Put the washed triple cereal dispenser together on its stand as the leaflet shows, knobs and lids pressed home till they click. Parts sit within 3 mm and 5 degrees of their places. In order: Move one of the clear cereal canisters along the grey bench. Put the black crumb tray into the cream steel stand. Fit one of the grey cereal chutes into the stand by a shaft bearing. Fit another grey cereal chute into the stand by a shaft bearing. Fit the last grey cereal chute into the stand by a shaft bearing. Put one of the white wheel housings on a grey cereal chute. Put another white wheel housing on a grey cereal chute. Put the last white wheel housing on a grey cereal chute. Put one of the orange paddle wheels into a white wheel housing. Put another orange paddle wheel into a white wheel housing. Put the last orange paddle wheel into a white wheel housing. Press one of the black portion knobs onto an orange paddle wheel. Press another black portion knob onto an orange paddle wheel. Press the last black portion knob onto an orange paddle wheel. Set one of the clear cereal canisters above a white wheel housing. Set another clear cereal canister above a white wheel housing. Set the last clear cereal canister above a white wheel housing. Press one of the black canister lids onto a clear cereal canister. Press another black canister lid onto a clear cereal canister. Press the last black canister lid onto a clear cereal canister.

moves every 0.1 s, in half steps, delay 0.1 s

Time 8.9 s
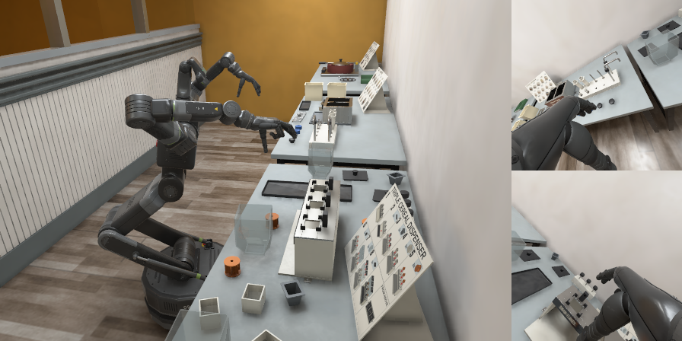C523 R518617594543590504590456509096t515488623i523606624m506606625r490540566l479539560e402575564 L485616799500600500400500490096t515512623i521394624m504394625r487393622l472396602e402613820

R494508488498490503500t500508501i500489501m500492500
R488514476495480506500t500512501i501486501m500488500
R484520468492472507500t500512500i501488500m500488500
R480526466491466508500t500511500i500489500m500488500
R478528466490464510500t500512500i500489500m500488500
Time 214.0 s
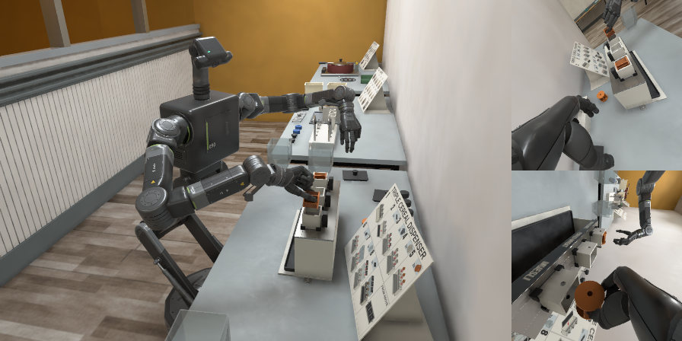C523 R541637523581554478526501597004t515531624i516556626m506543567r490542560l479540554e425626491 L590639638499600498491501600079t515500624i523406626m506406626r491460567l478461560e538610716

R500508500499500494500
R498506499e497498498
hold
hold
hold
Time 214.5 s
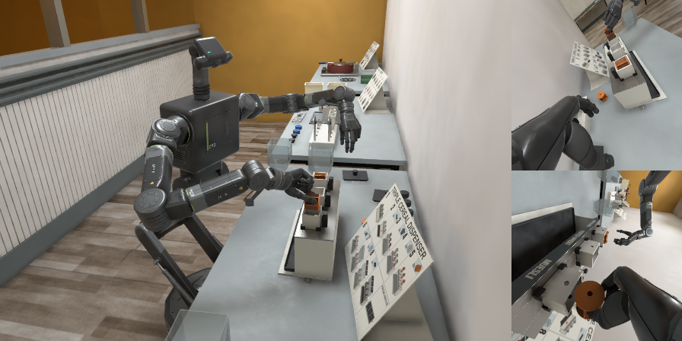C523 R541639523583551477526501597004t515531624i516556626m506543567r490542560l479540554e424627491 L590639638499600498491501600079t515500624i523406626m506406626r491460567l478461560e538611716

R497498500
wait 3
R497500500501502498500
hold
R497500500503502500500
R497500500503502500500
R497504500
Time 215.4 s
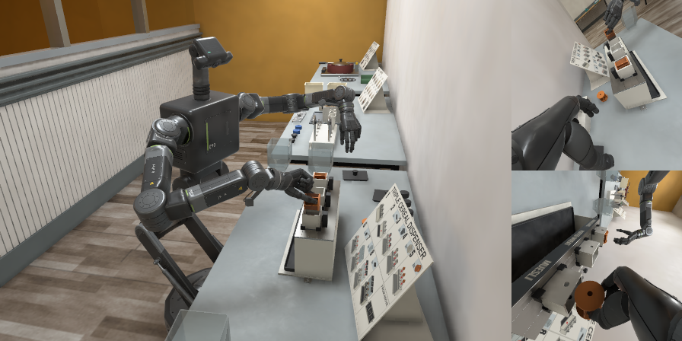C523 R541639523583551477527500596004t515531624i516556626m506543567r490542560l479540554e423628491 L590639639499600498491501600079t515500624i523406626m506406626r491460567l478461560e538611716

R498506499
R498508499
R498510499
R497510500
R497508500
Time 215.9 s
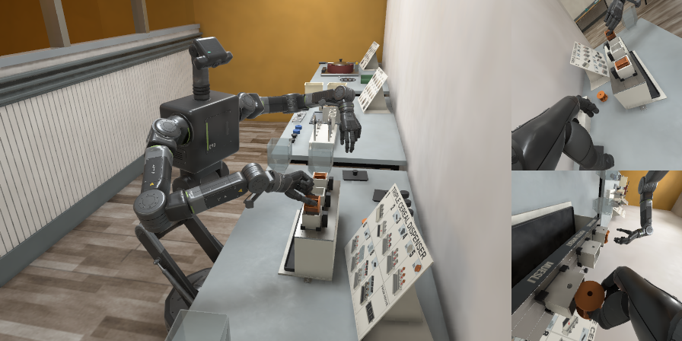C523 R541642523583551477528499596004t515531624i516556626m506543567r490542560l479540554e423629492 L590639638499600498491501600079t515500624i523406626m506406626r491460567l478461560e538611716

hold
hold
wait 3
R498502499
R498506499
R497512498
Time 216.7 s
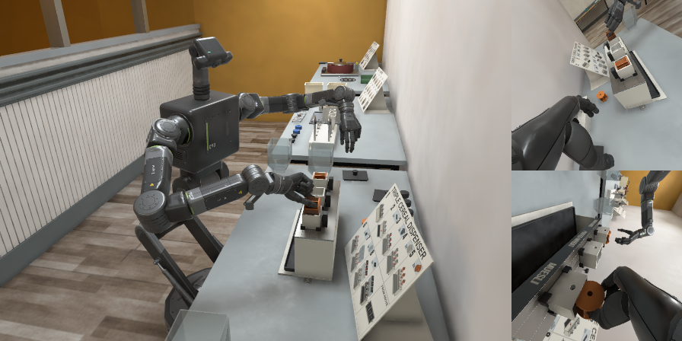C523 R541643523583551477528499596004t515531624i516556626m506543567r490542560l479540554e423629492 L590639638499600498491501600079t515500624i523406626m506406626r491460567l478461560e538611716

R497516498
R497518498t499505499r500500501
R497518500
R497514500
R497510500
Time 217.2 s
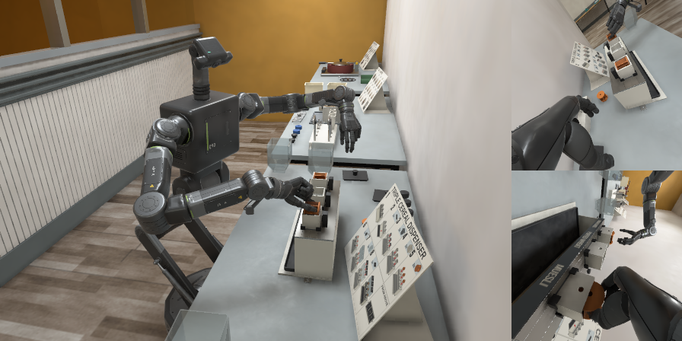C523 R541648523583551477528499596004t514531624i516556626m506543567r490542560l479540554e422631493 L590639638499600498491501600079t515500624i523406626m506406626r491460567l478461560e538611716

R498504499
hold
hold
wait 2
R497496498t500503499i500497499
Rt501500500i500499500
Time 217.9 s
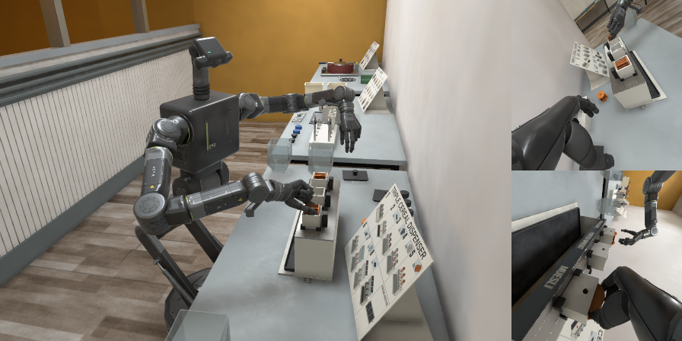C523 R541649523583551477528499596004t514531624i516556626m506543568r490542561l479540554e422632493 L590639638499600498491501600079t515500624i523406626m506406626r491460567l478461560e538611716

R496494495t500499500i500501500
Rt500498500i500502500
R497492498t500498500i500503500
R498492499t500497500i500503500
R498492499t500491500i499512499m500500502r500500502l500500502
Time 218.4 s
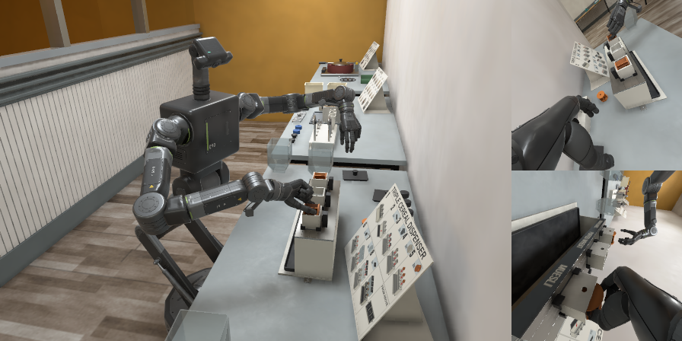C523 R541647523583551477528499596008t515528624i516559626m506544568r490542561l479540554e421631493 L590639638499600498491501600079t515500624i523406626m506406626r491460567l478461560e538611716

R498494499i499511500m500499503l500499503
Ri499508500m500499504l500499504
Rt500499500r500500502
Rt500502500m500500502
Rt500503500m500501502r500500502l500500501
Rr500499501
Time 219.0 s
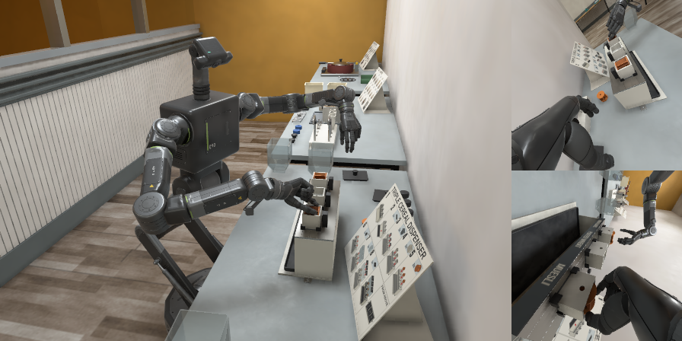C523 R541647523583551477528499596020t515522624i515570626m506542572r490542564l479539559e422631493 L590639638499600498491501600079t515500624i523406626m506406626r491460567l478461560e538611716

Rm500501502r500499501
Rr500499501
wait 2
Lt500501500i500499500m500501500
Lt500503500i498496500m499513497
Lt500507500i495492499m499537483
Lt500509499i493490498m500546460
Lt500508499i494493498m501533456
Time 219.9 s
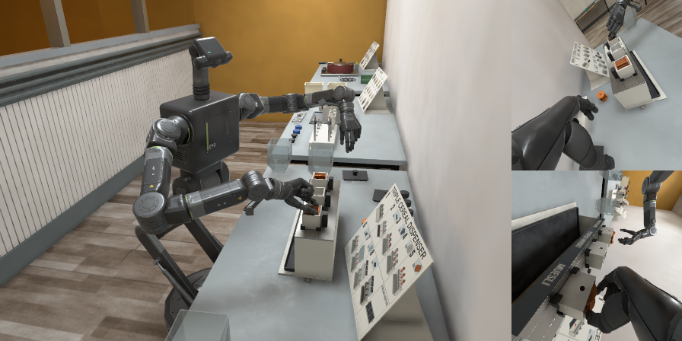C523 R541647523583551477528499596018t515523624i515570626m507544574r490540565l478539559e422631493 L590639638499600498491501600076t515504624i521402625m505423621r491460567l478461560e538611716

Lm501513472
hold
Lm500501495
hold
hold
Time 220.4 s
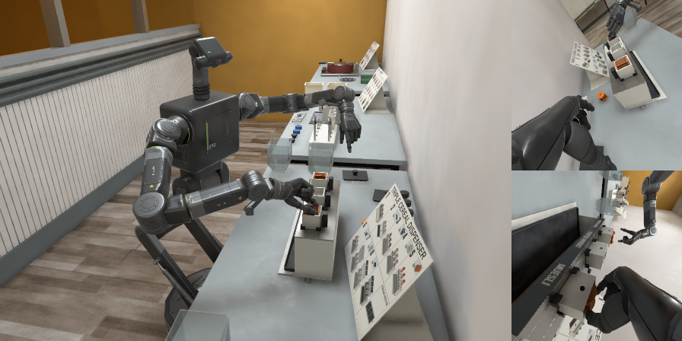C523 R541647523583551477528499596018t515523624i515570626m507544574r490540565l478539559e422631493 L590639638499600498491501600071t515512623i515395623m506456578r491460567l478461560e538611716

hold
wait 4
R497484500t500497500i500503500 L500504490498496503500t500498501i500509502
R497468500t500493500i500508500 L504510481495490506500t500492501i500515502
R498450499i500507500 L509522464492482511500t500488501i500517501
R497442498 L513530452488474516500t500487501i500512500
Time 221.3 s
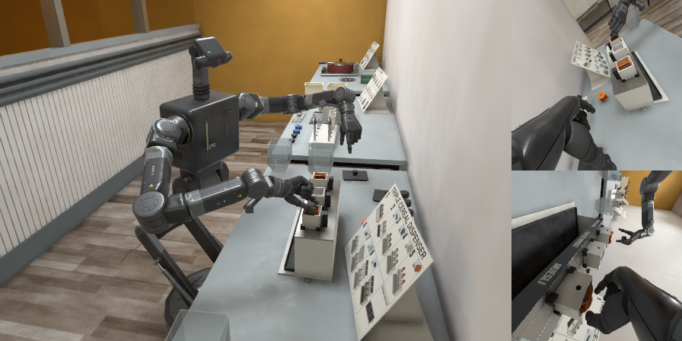C523 R541644523583551477528499596023t515521624i515573626m506544574r490540565l478539559e422630492 L590640637496600497488503599065t515510624i515403625m506457575r491460567l478461560e539612715

R495436496 L514538443486470519500i500512500
R490438493 L515540442486468519500i500511500
R473448480 L517540440486468519500t500497498i500505500
R450458463 L515540442486468519500t500492499i500504500
R428468447 L514540441486468519500t500490500
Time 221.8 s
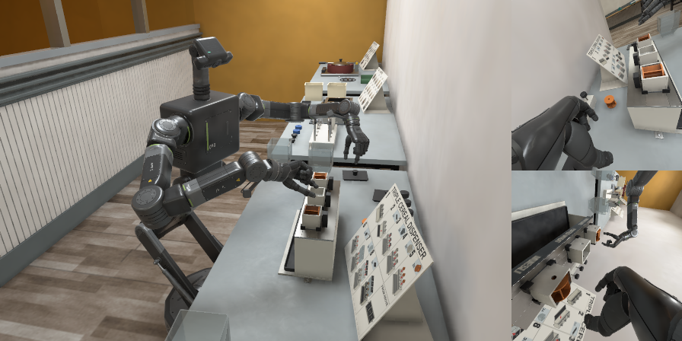C523 R539630521583551477528499596029t515517624i515578626m506544574r490540565l478539559e422624490 L594650623483597483462510592041t515496625i515422625m506457575r491460567l478461560e542621708

R412476438e404466496 L514538441486466519500t500494500i500501500
R405482433 L514538441486466519500t500489499i501513498m500500498r500500498l501500499
R407482431 L513538442484468518500t500499500i499500500m500500499r499500500l501500500
R407484431 L514540443484468518500t500499500i500499500
R408482430 L515542442486468519500t500500501i500494501m500500501
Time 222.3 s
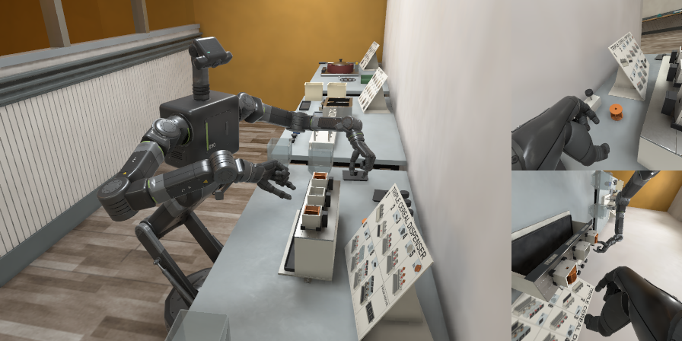C523 R518624505583550477528499596029t515517624i515578626m506544574r490540565l478539559e399616490 L598660607473590464436511576024t515483624i516430625m506457573r490460566l479461559e544630700

R407484431 L515542442486468519500t500498500
R407484431 L514540443487468518500
R407484431 L514542443486468519500
R408482430 L514544443486468519500
R411482432 L514558448487468518500
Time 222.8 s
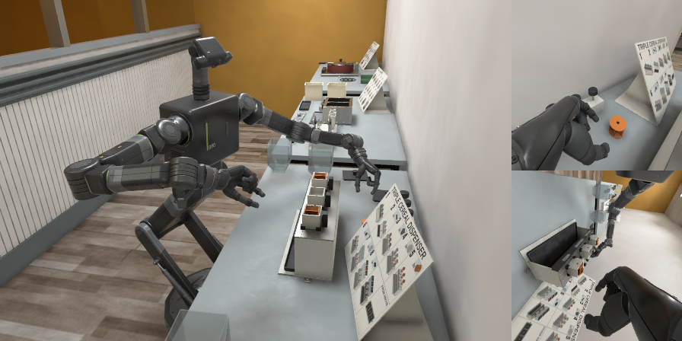C523 R495620488583550477527499596029t515517624i515578626m506544574r490540565l478539559e377601496 L602671591471579446416506554027t515482624i516424626m506457574r490460566l479461560e544640690

R416482438e464444528 L512568454489472514500
R437486454e475474521 L506562472493484510500
R457490468e487492511 L503548490
R479498485 L502526501
L502508501500498500500
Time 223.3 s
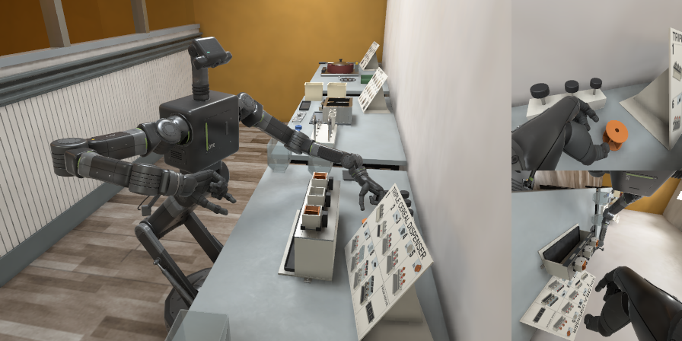C523 R476616473583550477527499596029t515517624i515578626m506544574r490540565l478539559e368588502 L604686581473571435407500538027t515482624i516424626m506457574r490460566l479461560e541648680

hold
hold
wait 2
L500498503
R502498504 L499498504
hold
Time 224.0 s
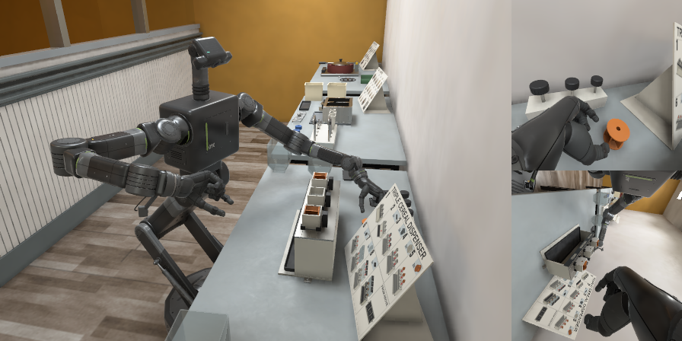C523 R476617473583551477528499596029t515517624i515578626m506544574r490540565l478539559e368589502 L605686581474571434407500537027t515482624i516424626m506457574r490460566l479461560e541648680

L500498503
R500498503
hold
hold
L501506496
L500514490498502499500
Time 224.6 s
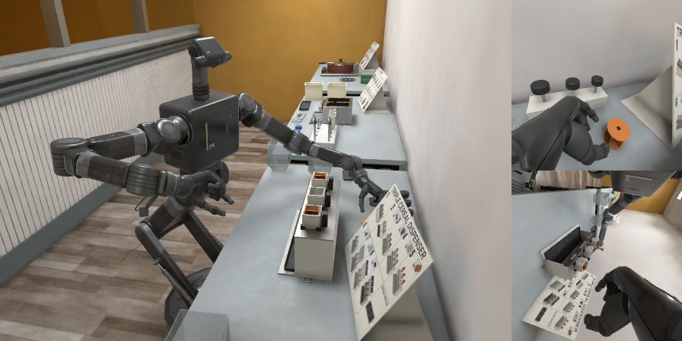C523 R476617473583551477528499596029t515517624i515578626m506544574r490540565l478539559e368589502 L605686582474571434407500537027t515482624i516424626m506457574r490460566l479461560e541648680

L496522482
L494528478
L490530473
L489528474
L489522477
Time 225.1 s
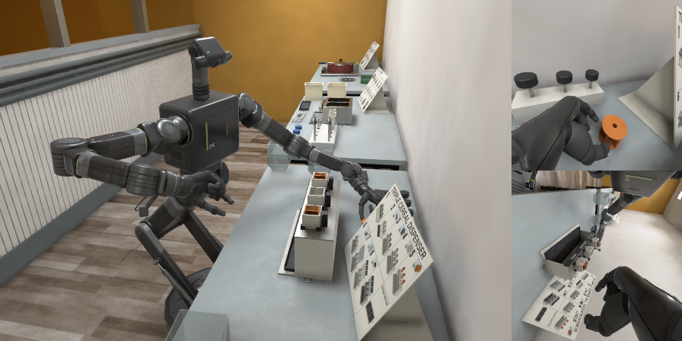C523 R476617473583551477528499596029t515517624i515578626m506544574r490540565l478539559e368589502 L603692576474570434407500538027t515482624i516424626m506457574r490460566l479461560e540651675

L493518485
L498510493
hold
hold
L499498502
hold
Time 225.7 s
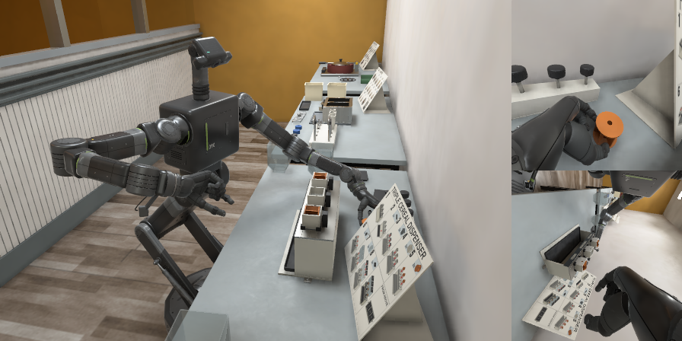C523 R476617473583551477528499596029t515517624i515578626m506544574r490540565l478539559e368589502 L602696573474571434407500537027t515482624i516424626m506457574r490460566l479461560e540653672

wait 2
Lt500495500i500505500
hold
Lt500495500i500505500
Lt499496500i499505500
Lt499496500i499505500
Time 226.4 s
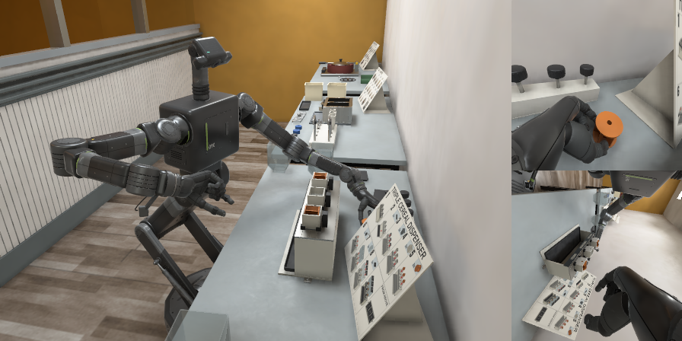C523 R476617473583551477528499596029t515517624i515578626m506544574r490540565l478539559e368589502 L602696573474571434407500537020t515478624i516429626m506457574r490460566l479461560e540653672

Lt500496500i500506500
Lt500496500i500506500
Lt500495500i500506500
Lt500495500i500507500
Lt500495500i501507500
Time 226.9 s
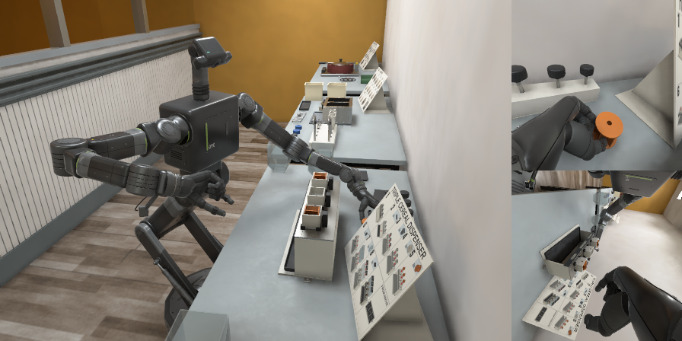C523 R476617473583551477528499596029t515517624i515578626m506544574r490540565l478539559e368589502 L602696573474571434407500537010t515472625i515437626m506457574r490460566l479461560e540653672

Lt500495500i501507500
Lt500498499i500504499
Lt500494498i501508497m500500498r500500498l500500498
Lt501491497i502509496m500500497r500500497l500500497
Lt501490497m500500497
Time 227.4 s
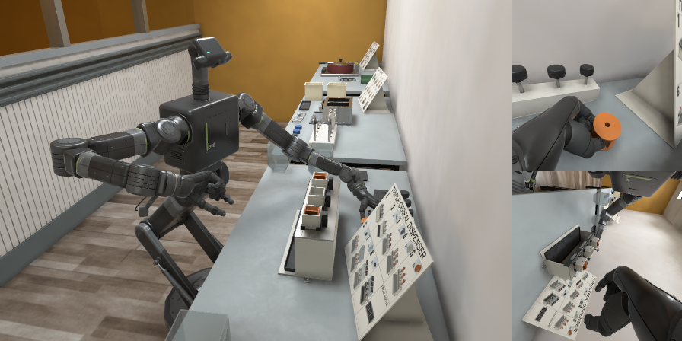C523 R476617473583551477528499596029t515517624i515578626m506544574r490540565l478539559e368589502 L602696573474571434407500537005t515470625i516442626m506457574r490460566l479461559e540653672

Lt501491498m500500497r500500497l501500497
Li501509497m500500497r500500497
hold
Li501510497m500500497r500500497l500499498
L502496501t502491498m500500497l500499498
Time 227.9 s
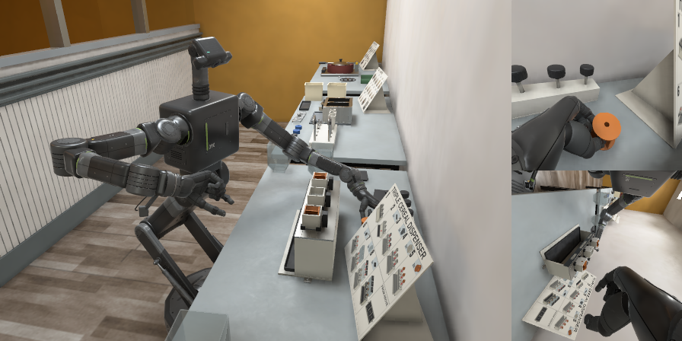C523 R476617473583551477528499596029t515517624i515578626m506544574r490540565l478539559e368589502 L602696573474571434407500537004t515468624i516442625m506456569r490460561l479461555e540653672

L502482501m500500497r500499497l500499498
L499460502m500500497l500499498
L493426500502504494500e517474525
L485402497506508489500m500499497r500499498l500499498
L474396491510516480500
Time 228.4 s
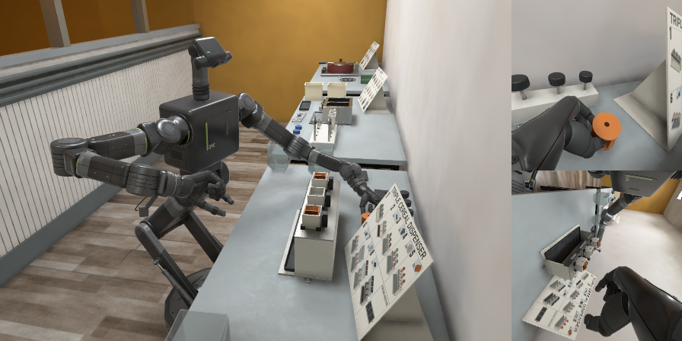C523 R476617473583551477527499596029t515517624i515578626m506544574r490540565l478539559e368588502 L601686573475572435408503539004t515468624i516443626m506456565r490460558l478459552e542649676

L464402488513520475500
L459412488516524472500r500498499
L458416486515524469500
L458418486515524469500
L458420486515524469500
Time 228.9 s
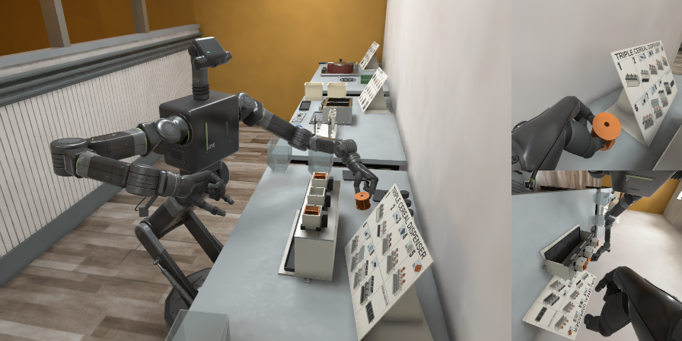C523 R476617473583551477528499596029t515517624i515578626m506544574r490540565l478539559e368588502 L592663570483584449419517556004t515468624i516443626m506455563r490457556l478458551e547641678

L458420486514524471500
L458422486514524471500
L457428488516524472500
L455434487517524470500
L456442485515524469500
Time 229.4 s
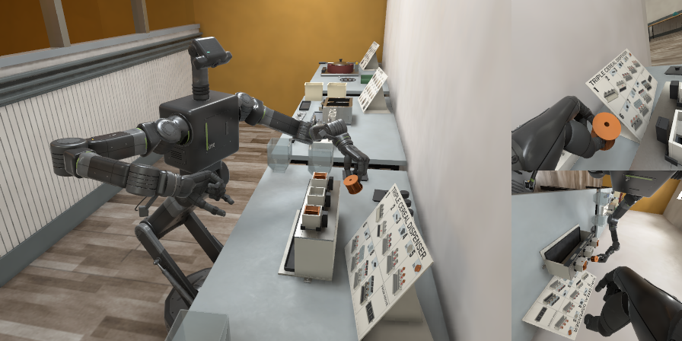C523 R476617473583551477528499596029t515517624i515578626m506544574r490540565l478539559e368588502 L582644567498593464438527574004t515468624i516443626m506455563r490457556l478458551e553632674

L458448486515524469500
L457454488515524469500
L457460488514524471500
L457468488514524471500
L457472488514524471500e513470475
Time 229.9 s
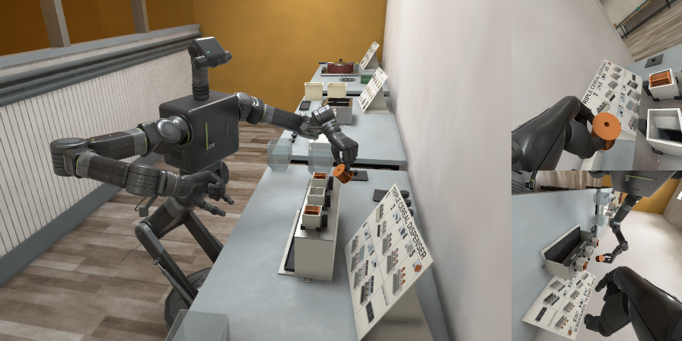C523 R476617473583551477528499596029t515517624i515578626m506544574r490540565l478539559e368588502 L571633563517595475464530588004t515468624i516443626m506455563r490457556l478458551e557626668

L457480488517524470500
L456486490517524470500
L456490490515524469500
L458494489514524471500
L457498488514524471500
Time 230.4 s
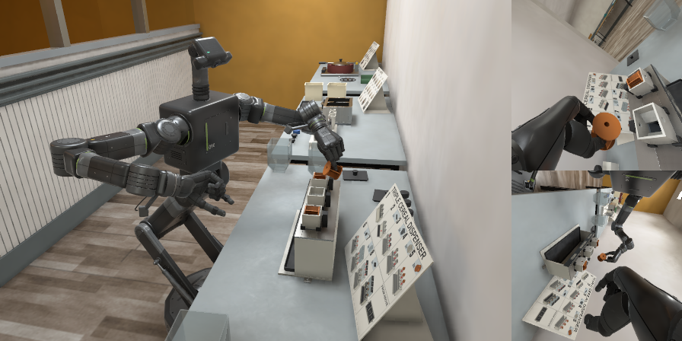C523 R476617473583551477528499596029t515517624i515578626m506544574r490540565l478539559e368589502 L562629560537591483488523596004t515468624i516443626m506455563r490457556l478458551e559621662

L456500490515522469500
L456500490515522469500
L456504490515524469500
L457516491514524471500
L462528492515522473500
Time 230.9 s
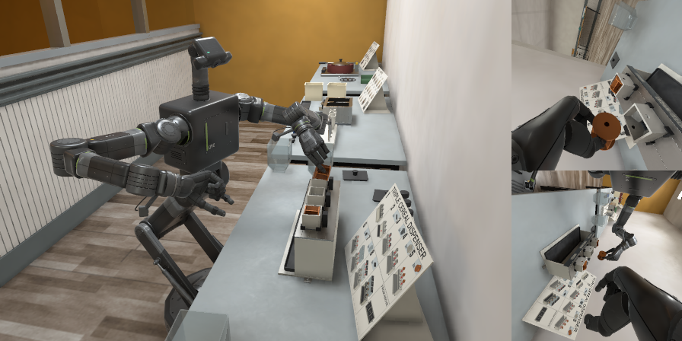C523 R476617473583551477528499596029t515517624i515578626m506544574r490540565l478539559e368589502 L552629557557581485513510599004t515468624i516443626m506455563r490457556l478458551e560617654

L475536494510514483500
L488536499504506491500
L496524502
L500510503
L500500503
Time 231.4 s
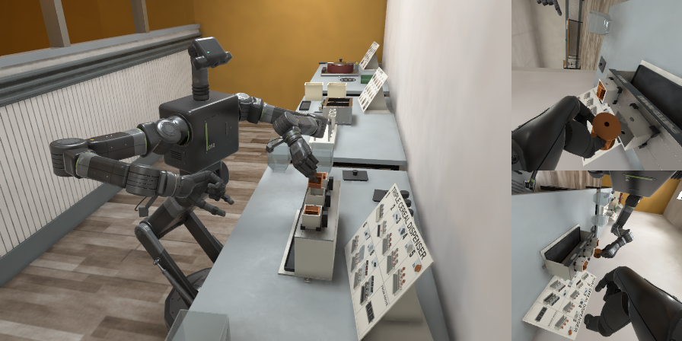C523 R476617473583551477528499596029t515517624i515578626m506544574r490540565l478539559e368589502 L546636555566573484524500597004t515468624i516443626m506455563r490457556l478458551e559620651

hold
hold
L502500501498500499500
L503502502498500496500
L502506504498498493500
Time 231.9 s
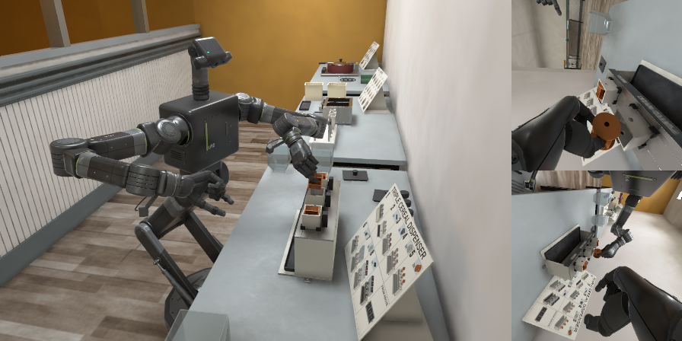C523 R476617473583551477528499596029t515517624i515578626m506544574r490540565l478539559e368589502 L546637555566573483524500597004t515468624i516443626m506455563r490457556l478458551e559620652

L502506504497498490500
L500506503496498492500
L500504503498498493500
L502502504498500496500
hold
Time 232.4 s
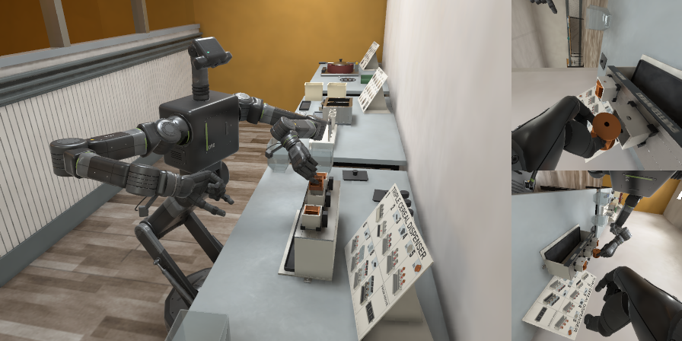C523 R476617473583551477528499596029t515517624i515578626m506544574r490540565l478539559e368589502 L547638555571568483522501597004t515468624i516443626m506455563r490457556l478458551e558622652

hold
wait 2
L500500500
L500502500500498500500
hold
L500502503t503490497i502509497
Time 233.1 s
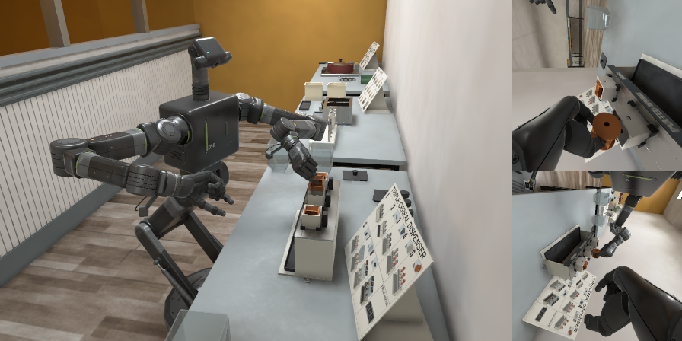C523 R476617473583551477528499596029t515517624i515578626m506544574r490540565l478539559e368589502 L547639555572568483522501598004t515468624i516443626m506455563r490457556l478458551e558622652

L500506503
L500514503
L500522503
L500530503
L500536503
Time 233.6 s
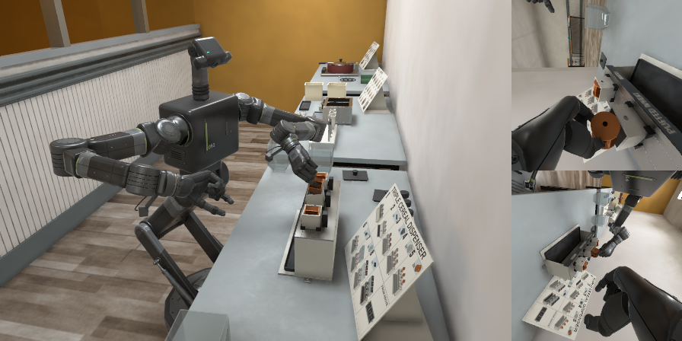C523 R476617473583550477528499596029t515517624i515578626m506544574r490540565l478539559e368589502 L547641555572567483522502598004t516468624i516443625m506455563r490457556l478458551e558624652

L500542503
L503534502
L505538504t500491498i501510497
Le496510505
hold
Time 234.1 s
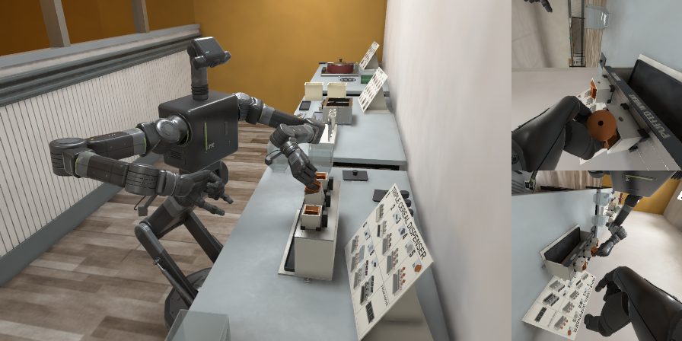C523 R475616474583550477527499596029t515517624i515578626m506544574r490540565l478539559e368589502 L547644555572567482522503598004t514468623i516443625m506455563r490457556l478458551e557626654

hold
hold
hold
L505528504
L505520504
L505506504504500498500
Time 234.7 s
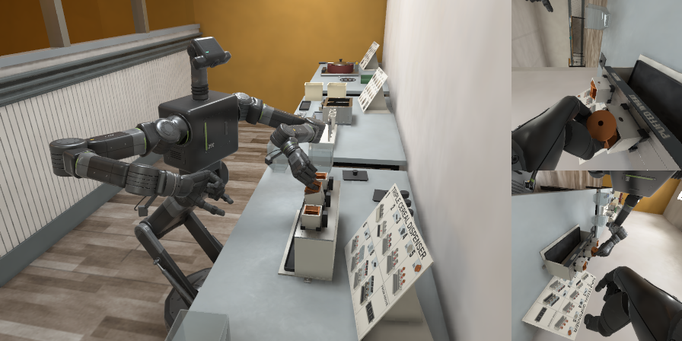C523 R476617474583550477528499596029t515517624i515578626m506544574r490540565l478539559e368589502 L547644555571568482522503598004t514468623i516443625m506455563r490457556l478458551e557626653

L505494504
L505480504
L503470502
L500468503t500493499i501508498
L500474503t501496500i501505499m500500501r500500501l501500501
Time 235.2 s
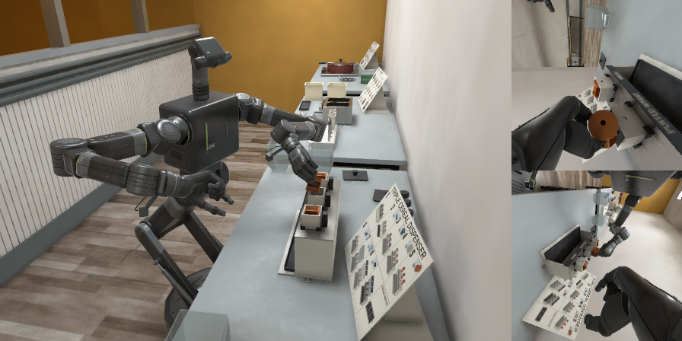C523 R476617473583551477528499596029t515517624i515578626m506544574r490540565l478539559e368589502 L547640555571568483522501598003t515468624i516443625m506455563r490457556l478458551e558623652

L499486502m500500503r500501503l501501502
Lm500501504l501501503
Lt500495499r500501503
hold
hold
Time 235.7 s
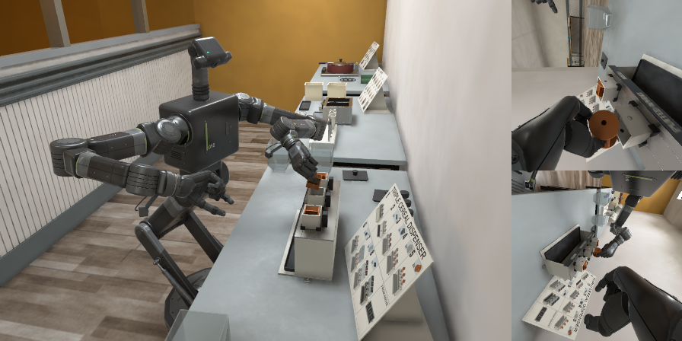C523 R476617473583551477528499596029t515517624i515578626m506544574r490540565l478539559e368588502 L547638555572568483522501598003t515468625i516443626m506456567r490458559l479459554e558622652

L502498501500500497500
L503498502498500493500
L503500502497500488500
L504502501495500484500
L504502501494500481500
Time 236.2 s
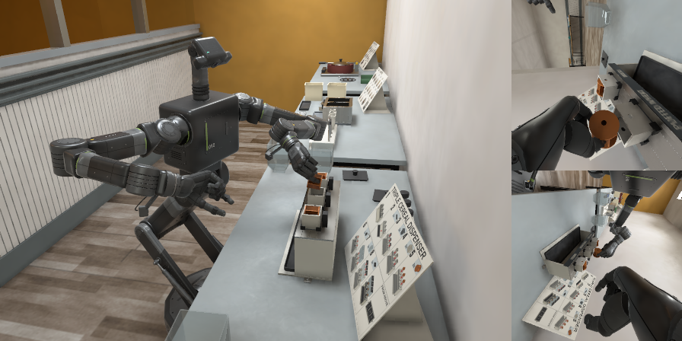C523 R476617473583551477528499596029t515517624i515578626m506544574r490540565l478539559e368588502 L548638555577562482522502598003t515468625i516443626m506456567r490459560l479459554e558623652

L504504501494500481500
L504506501496500485500
L502508501497500490500
hold
hold
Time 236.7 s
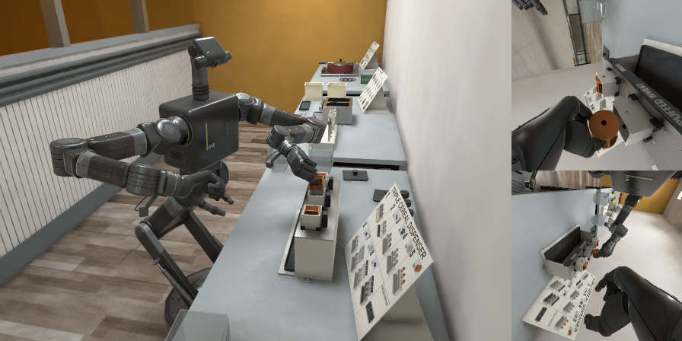C523 R476617473583551477528499596029t515517624i515578626m506544574r490540565l478539559e368588502 L549639555583552480522502598003t515468625i516443626m506456567r490459560l479459554e557625652

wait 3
L502500501
L502502501e501496498
L502504501498498499500e501498498
L503504502
L502504501
L500506503
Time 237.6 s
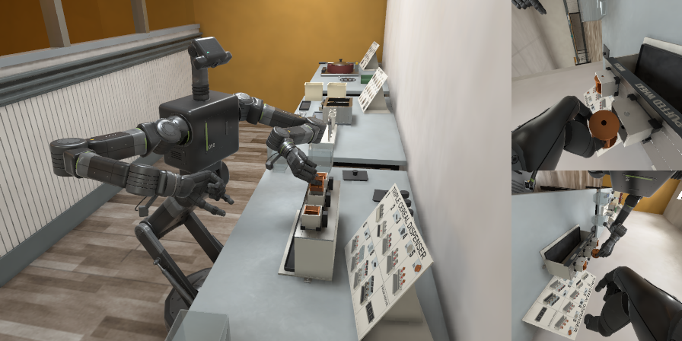C523 R476617473583551477528499596029t515517624i515578626m506544574r490540565l478539559e368588502 L549640555583552481521503598003t515468625i516443626m506456567r490459560l479459554e557625652

L500508503
L500512503
L500514503
L503516502t501494499i501507498m500500501
L503514502t503494498i501508497m500499500r500500499
